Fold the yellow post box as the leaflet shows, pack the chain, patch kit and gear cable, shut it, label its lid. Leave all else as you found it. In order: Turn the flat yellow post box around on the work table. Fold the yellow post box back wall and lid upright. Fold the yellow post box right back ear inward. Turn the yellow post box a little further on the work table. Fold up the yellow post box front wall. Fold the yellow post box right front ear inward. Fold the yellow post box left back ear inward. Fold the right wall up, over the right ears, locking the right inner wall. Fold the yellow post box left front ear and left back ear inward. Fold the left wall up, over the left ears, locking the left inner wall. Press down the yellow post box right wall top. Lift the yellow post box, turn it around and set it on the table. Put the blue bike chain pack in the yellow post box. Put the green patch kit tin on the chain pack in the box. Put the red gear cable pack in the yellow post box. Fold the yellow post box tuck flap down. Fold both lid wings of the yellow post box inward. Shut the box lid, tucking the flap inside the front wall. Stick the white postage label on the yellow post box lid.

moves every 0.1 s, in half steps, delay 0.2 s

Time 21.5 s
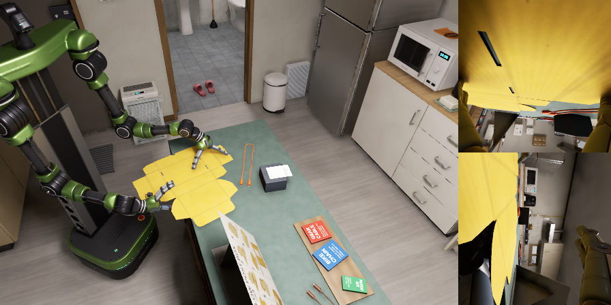C544 R436795481591488539483402512126t500425645i512574647m488574647e299775484 L474809549530579446585504553126t500604626i512397628m488397628e358772584

R503478501500500494500t500501501 Lt500498501
R503454501501498487500 Lt500499501
R497426510501496478500
R491412522500494472500
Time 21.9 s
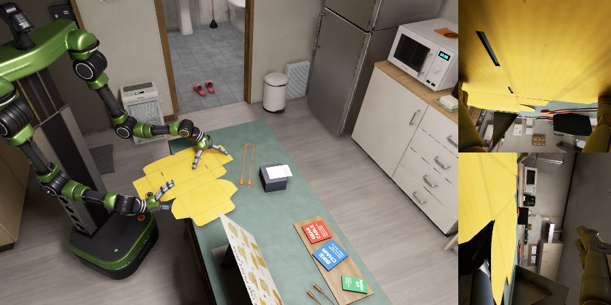C544 R436792481591486539480403512126t500424646i512574647m488574647e299775484 L474809549531579446584503553126t500602627i512397628m488397628e357773584

R478410540496490472500t500502500
R468416559490486472500 Li500502501
R459428573482484475500 Li500502502
R451440582475484477500t500504501
